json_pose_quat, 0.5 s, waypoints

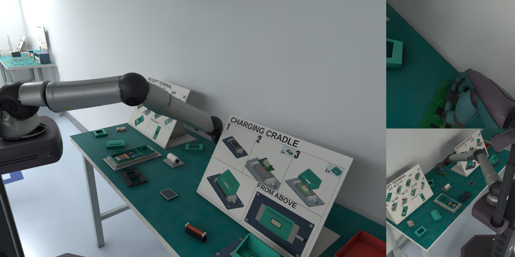R 772 -123 -2, 3 1 -100, 96 29 3, 15, tips 17 25 106, 17 66 107, 6 43 72, -10 40 64, -21 39 58. Base. Camera 93 -976 583, 48 80 -37, 86 -51 0
{"arm": {"position": [0.772, -0.123, -0.002], "rotation": [0.008, 0.595, 0.804, 0.010], "gripper": 0.015, "thumb": [0.017, 0.025, 0.106], "index": [0.017, 0.066, 0.107], "middle": [0.006, 0.043, 0.072], "ring": [-0.010, 0.040, 0.064], "little": [-0.021, 0.039, 0.058]}, "base": [0.000, 0.000, 0.000]}

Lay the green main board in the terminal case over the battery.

{"arm": {"position": [0.736, -0.101, 0.057], "gripper": 0.000, "thumb": [0.017, 0.030, 0.105], "index": [0.018, 0.060, 0.106], "middle": [0.006, 0.043, 0.067], "ring": [-0.010, 0.040, 0.060], "little": [-0.020, 0.040, 0.054]}}
